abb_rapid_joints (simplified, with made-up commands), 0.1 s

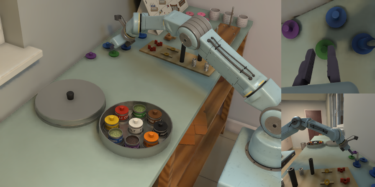R joints 11 60 -20 56 33 35 136, 819 -247 54, 63 -12 -77, -18 -98 0, 26. Torso joints 432. Camera 77 1107 920, 33 -73 -59, -89 -44 5
MoveAbsJ [11.0,59.7,-19.9,56.4,32.9,35.2,136.1], v10, fine, tool0;
g_MoveTo 25.7;
Set_torso [431.6];

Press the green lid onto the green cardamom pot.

MoveAbsJ [11.2,60.8,-19.2,56.5,33.7,33.7,135.8], v50, fine, tool0;
